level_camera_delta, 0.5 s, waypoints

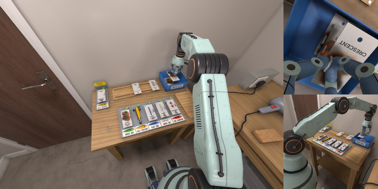R 258 518 648, 2 100 0, -97 2 -24, 1, tips 0 -11 146, 6 4 146, -6 4 145. Base. Head -16 50. Camera 621, 0 77 64, 100 0 0

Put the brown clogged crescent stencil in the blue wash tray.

R490537498500500500499t500513493i486491490m515491490 B500500500 E499499
